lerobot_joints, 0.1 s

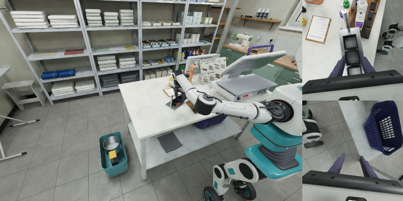R joints -43 18 23 130 -145 71 -72, 258 -360 728, 36 7 -93, 86 -40 30, 60. L joints 109 74 -107 77 -68 82 -60, 491 466 1000, 16 -30 -94, -88 -48 0, 53. Torso joints 376. Base. Camera -244 915 1610, 76 -21 -61, -25 -97 3
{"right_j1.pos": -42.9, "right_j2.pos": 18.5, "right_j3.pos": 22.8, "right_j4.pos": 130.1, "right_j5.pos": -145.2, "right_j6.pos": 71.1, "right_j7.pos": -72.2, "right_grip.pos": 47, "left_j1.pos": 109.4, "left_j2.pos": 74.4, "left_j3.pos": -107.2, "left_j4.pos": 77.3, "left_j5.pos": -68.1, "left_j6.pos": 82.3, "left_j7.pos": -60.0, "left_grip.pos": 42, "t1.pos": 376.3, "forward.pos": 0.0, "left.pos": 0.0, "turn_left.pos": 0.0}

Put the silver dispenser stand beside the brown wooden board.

{"right_j1.pos": -43.1, "right_j2.pos": 18.5, "right_j3.pos": 22.9, "right_j4.pos": 130.0, "right_j5.pos": -145.0, "right_j6.pos": 70.9, "right_j7.pos": -72.4, "right_grip.pos": 47, "left_j1.pos": 105.4, "left_j2.pos": 72.3, "left_j3.pos": -107.2, "left_j4.pos": 70.4, "left_j5.pos": -66.0, "left_j6.pos": 82.5, "left_j7.pos": -72.9, "left_grip.pos": 34, "t1.pos": 376.8, "forward.pos": 0.1, "left.pos": 0.0, "turn_left.pos": 0.0}
